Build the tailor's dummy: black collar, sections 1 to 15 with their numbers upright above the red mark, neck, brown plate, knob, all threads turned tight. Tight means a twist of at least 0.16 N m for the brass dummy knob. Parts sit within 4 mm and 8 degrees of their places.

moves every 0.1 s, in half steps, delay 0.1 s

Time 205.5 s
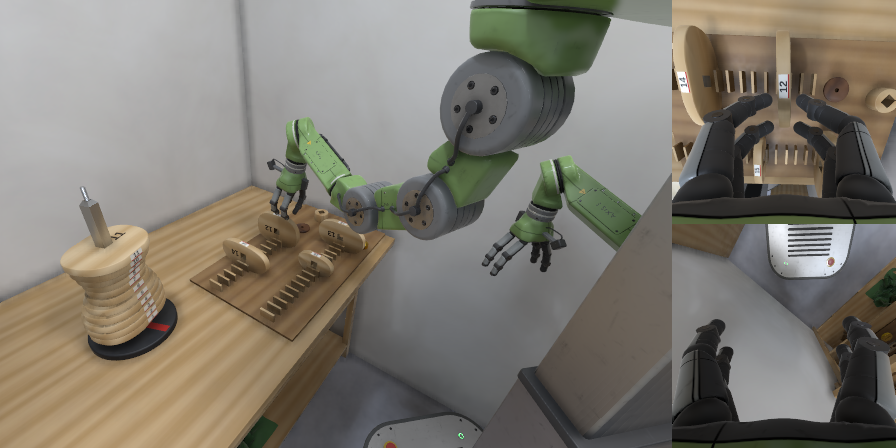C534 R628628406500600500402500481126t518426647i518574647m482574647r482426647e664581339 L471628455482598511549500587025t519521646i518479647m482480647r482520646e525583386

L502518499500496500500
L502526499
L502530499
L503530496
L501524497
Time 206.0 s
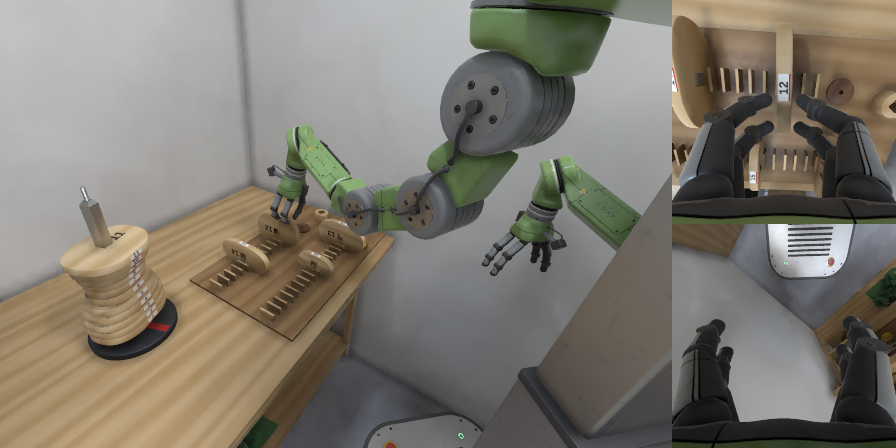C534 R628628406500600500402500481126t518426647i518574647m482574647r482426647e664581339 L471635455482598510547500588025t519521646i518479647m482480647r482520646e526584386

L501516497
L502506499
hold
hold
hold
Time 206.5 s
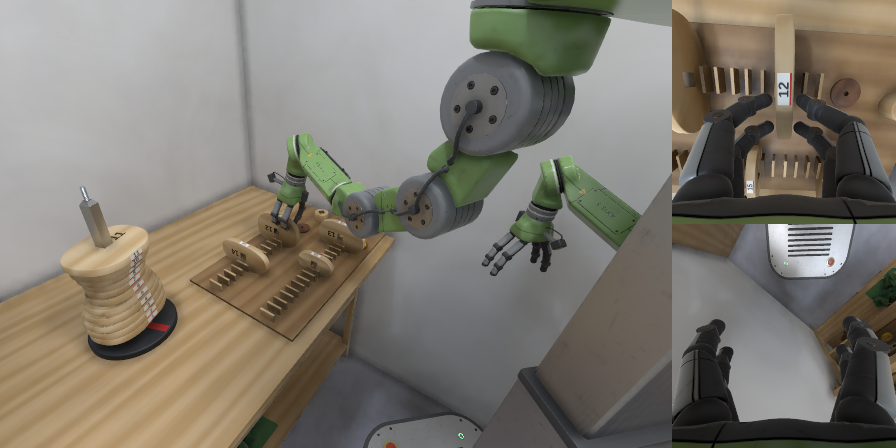C534 R628628406500600500402500481126t518426647i518574647m482574647r482426647e664581339 L471638455482598510548500588025t519521646i518479647m482480647r482520646e526585386

Lt500495500i500506500m500505500r500495500
hold
Lt500495500i500506500m500505500r500495500
Lt500495500i500506500m500505500r500495500
Lt500499500i500503499m500502500r500498500
Lt500490495i500517492m500516493r500484493
Lt500479489i500531483m500530483r500470484
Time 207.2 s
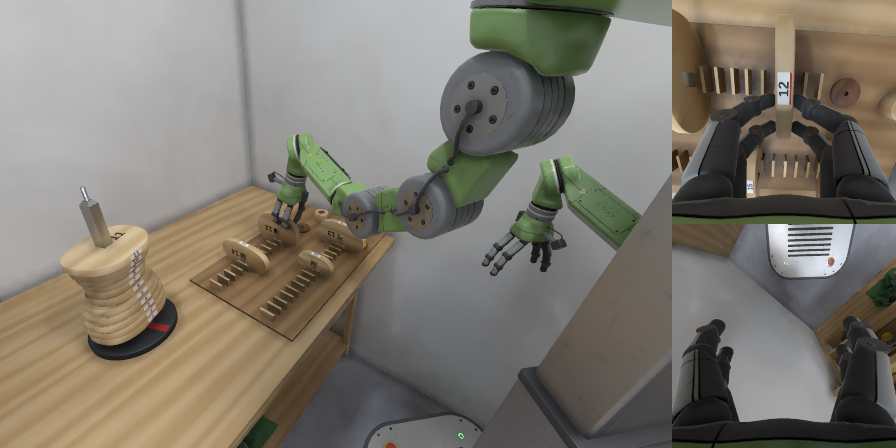C534 R628628406500600500402500481126t518426647i518574647m482574647r482426647e664581339 L471638455482598510548500588014t519515647i518485647m482485647r482515647e526585386

Lt500473485i500538476m500538476r500462476
L501492497m500536477r500463477
L501484497r500464478
L502468499
L500446500500498500500m500536478
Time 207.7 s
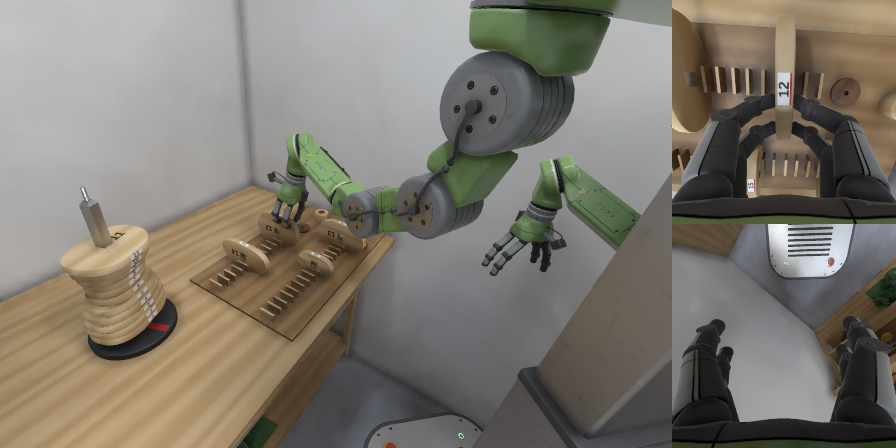C534 R628628406500600500402500481126t518426647i518574647m482574647r482426647e664581339 L471635455482598510548500588011t519514646i518486646m482487646r482514646e526584386

L500420496498500501500
L495398491497502504500
L489388481496504509500
L482384467493508513500
L473386455490512519500
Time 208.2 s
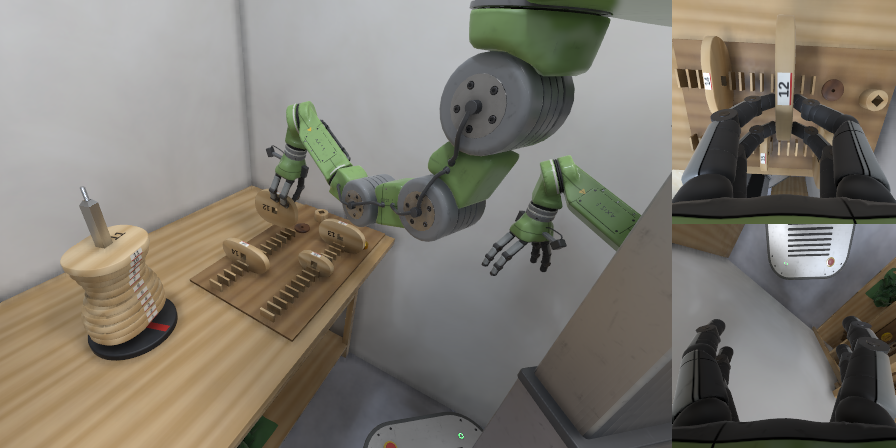C534 R628628406500600500402500481126t518426647i518574647m482574647r482426647e664580339 L469612452477597508549504587011t519514646i518486646m482487646r482514646e524576387

L465390444487516526500
L459396438485518527500
L456400433484520529500
L454404429483520532500
L454412425482520533500
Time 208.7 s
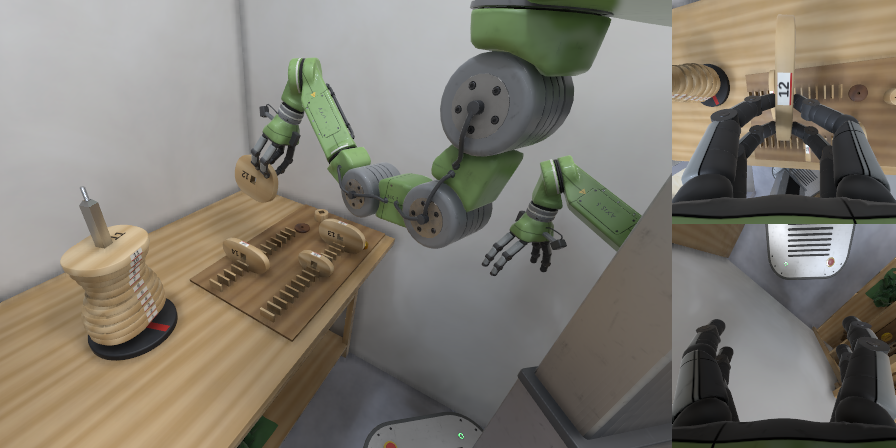C534 R628628406500600500402500481126t518426647i518574647m482574647r482426647e664581339 L456581435453588502560530575011t519514646i518486646m482487646r482514646e523572384

L449418423483520535500
L442426424482522537500
L432436426480524538500
L421446432480524538500
L411456435481524540500
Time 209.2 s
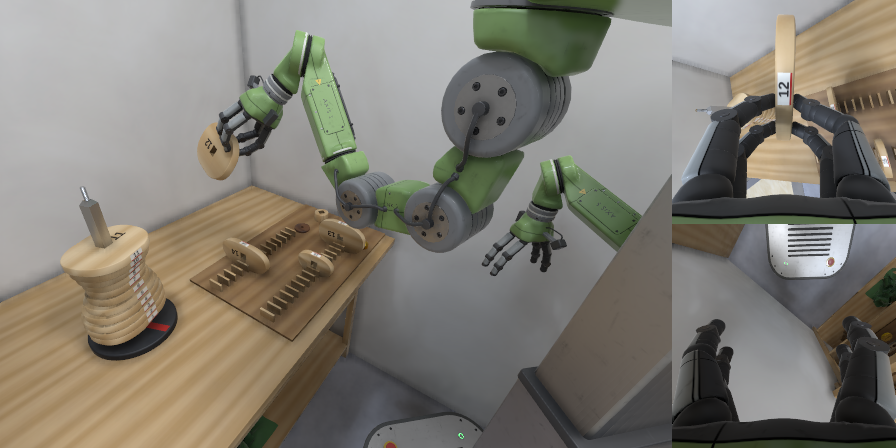C534 R628628406500600500402500481126t518426647i518574647m482574647r482426647e664581339 L440564417429571502559558556011t519514646i518486646m482487646r482514646e519578379

L403466437481524540500
L403476432481526540500
L407486423481526540500
L418498413482524542500
L430508402484524541500
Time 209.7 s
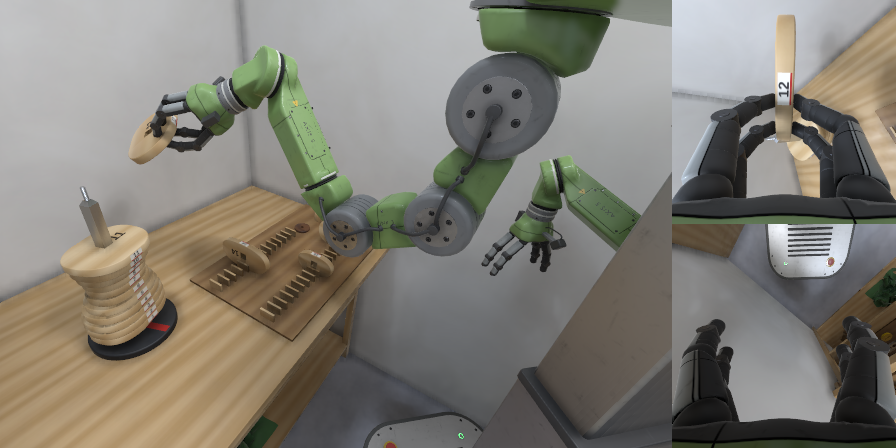C534 R627628406500600500402500481126t518426647i518574647m482574647r482426647e664581339 L414556398410543510544584531011t519514646i518486646m482487646r482514646e516587364

L447516392482526542500
L467522386482526542500
L484530388483526539500
L498534396484524536500
L505536417486518533500
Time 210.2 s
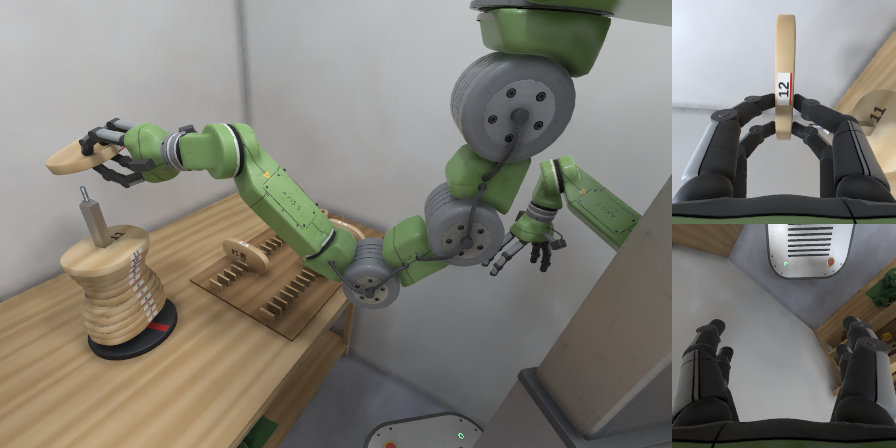C534 R627628406500600500402500481126t518426647i518574647m482574647r482426647e664581339 L403562370405513528515599508011t519514646i518486646m482486646r482514646e528598346

L506534444488512525500
L504526470493506516500
L503516489
L504510498
hold
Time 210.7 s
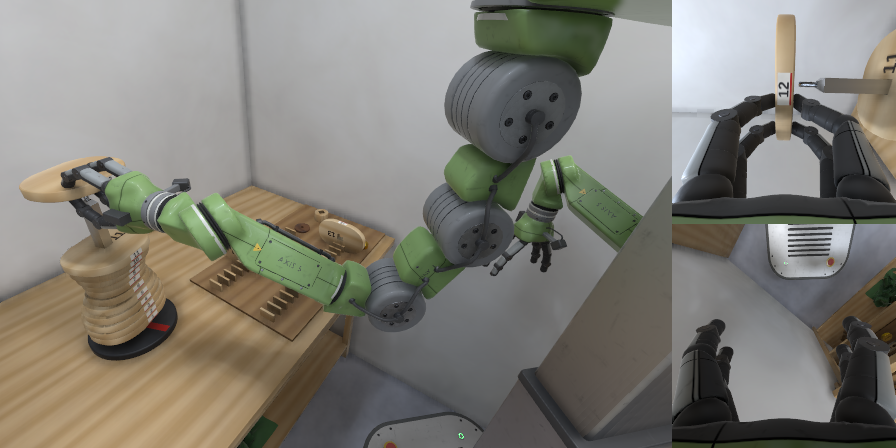C534 R627628406500600500402500481126t518426647i518574647m482574647r482426647e664581339 L404569359406500535500600500011t519514646i518486646m482486646r482514646e532601343

hold
hold
hold
hold
L504498503501502502500
hold
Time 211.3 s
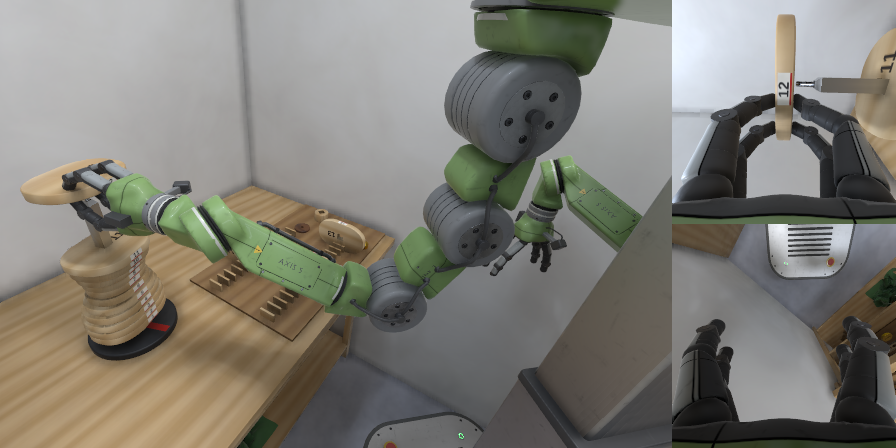C534 R627628406500600500402500481126t518426647i518574647m482574647r482426647e664581340 L404569359407500535500600500011t519514646i518486646m482486646r482514646e533601343

hold
L502496499
hold
L502498499
L503502501500500500500
L501506502499500498500
L500516500498502496500
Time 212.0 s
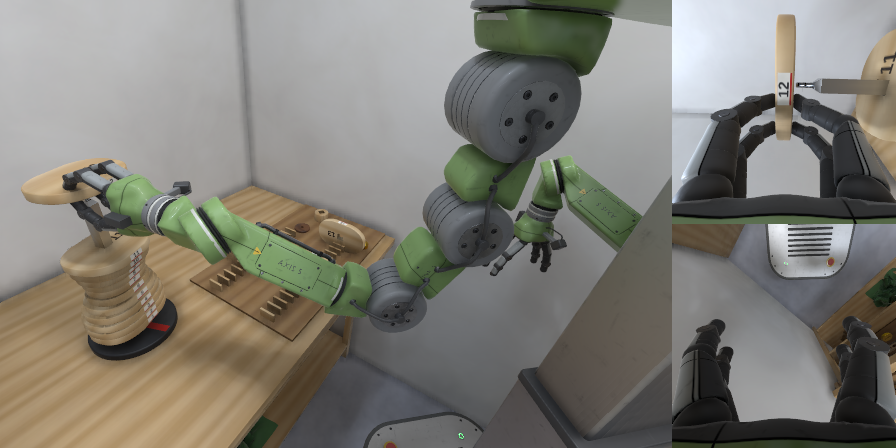C534 R627628406500600500402500481126t518426647i518574647m482574647r482426647e664581339 L404570359407500536500600500011t519514646i518486646m482486646r482514646e533601343

L500522500
L500528500
L503528501501500497500
L503526501
L503524501500500500500
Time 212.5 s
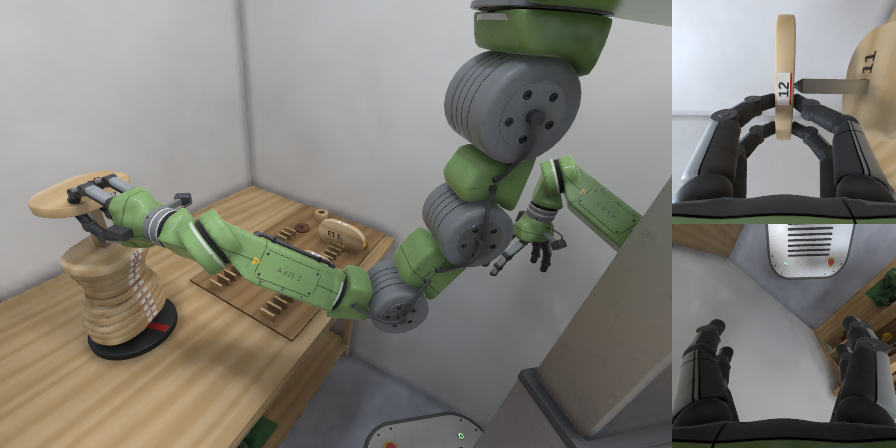C534 R627628406500600500402500481126t518426647i518574647m482574647r482426647e664581339 L403577360407503537503600499011t519514646i518486646m482486646r482514646e534602343

L502528499
L504536498
L502546499
L502548499
L503536501
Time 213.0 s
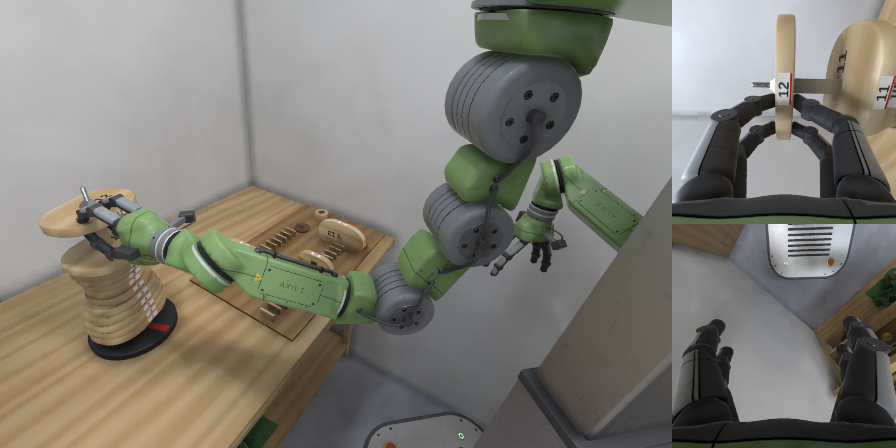C534 R628628406500600500402500481126t518426647i518574647m482574647r482426647e664581339 L403587359407503537503600499011t519513646i518486646m482486646r482514646e537603344

L501520502
L501508502
L502502499
hold
hold
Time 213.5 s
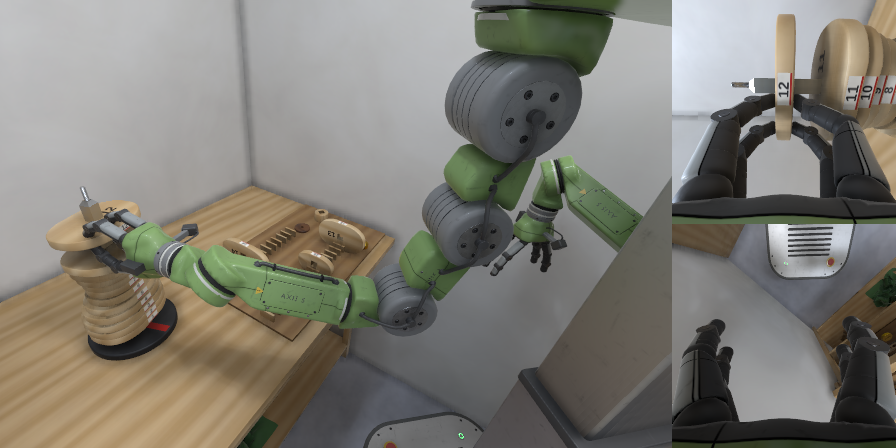C534 R628628406500600500402500481126t518426647i518574647m482574647r482426647e664581339 L403592359407503537503600499011t519513646i518486646m482486646r482514646e537603344

Lt500481490i500529484m500528485r500472485
Lt500493497i500511496m500510496r500490496
Lt500501500i500499500m500499500r500501500
Lt500501500
Lt500501500i500499500m500499500r500501500
Lt500501500i500498500m500499500r500502500
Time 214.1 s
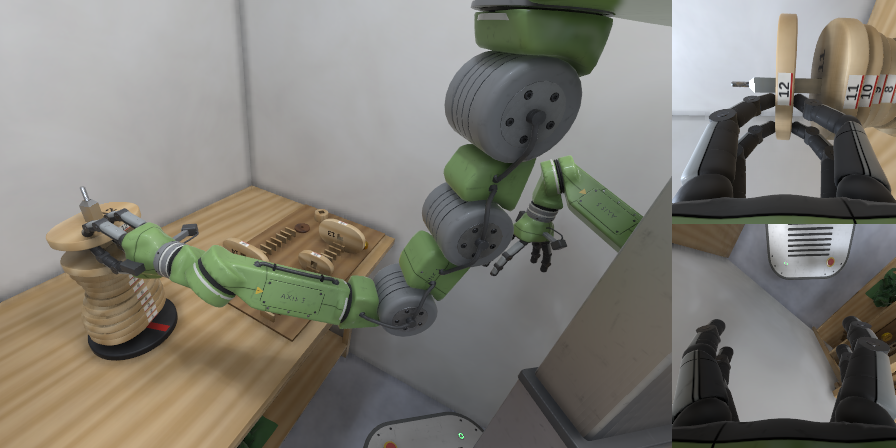C534 R628628406500600500402500481126t518426647i518574647m482574647r482426647e664581339 L404592359407503537503600499016t519516646i518484647m482484646r482516646e537603344

Lt500502500i500497500m500498500r500503500
hold
Lr500501500
Lt500500499
hold
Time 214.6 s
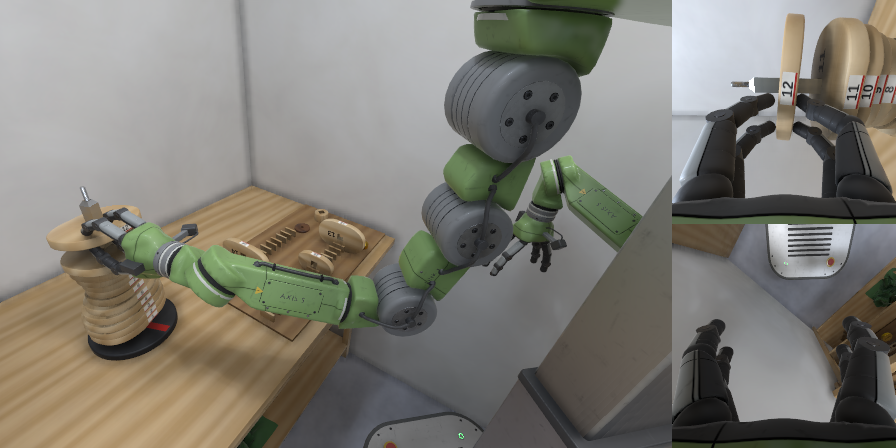C534 R628628406500600500402500481126t518426647i518574647m482574647r482426647e664581339 L403592359407503537503600499022t519520646i518481647m482482646r482519646e537603344

L504498500
L506500499
L511500496
L515502494
L516504496501502502500t500499500
L516506496
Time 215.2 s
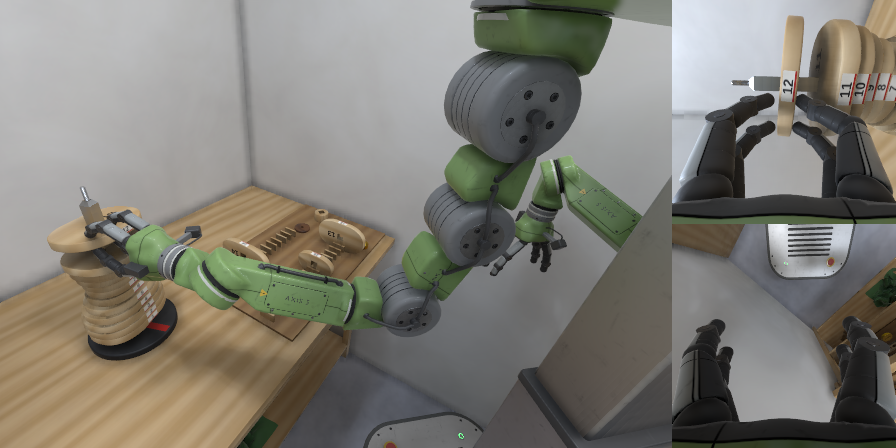C534 R628628406500600500402500481126t518426647i518574647m482574647r482426647e664581340 L406593358407502537502600499022t519519646i518481647m482482646r482519646e540604344

L518510495t500498500
L518510495
L518502492t500499500
L523490492
L530482497497506499500m500499500
